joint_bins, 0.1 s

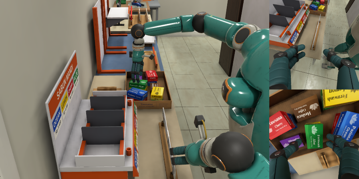R joints 47 87 -41 79 92 -82 -69, 438 -554 90, 0 1 -100, 30 95 0, 67, tips 0 -43 146, 12 42 146, -12 42 147. L joints 19 63 5 137 -78 74 -117, 319 166 203, 13 -74 -66, -98 -17 1, 49, tips 0 34 146, 12 -33 147, -12 -33 147. Torso joints 470. Base. Camera 462 712 683, 0 -88 -47, -100 1 -1

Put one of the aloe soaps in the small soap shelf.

127 127 126 128 127 130 128 137 128 128 128 128 128 128 128 128 128 128 128 128 128 128 128 128 101 128 128 128 128 128 128 128 128 128 128 128 128 128
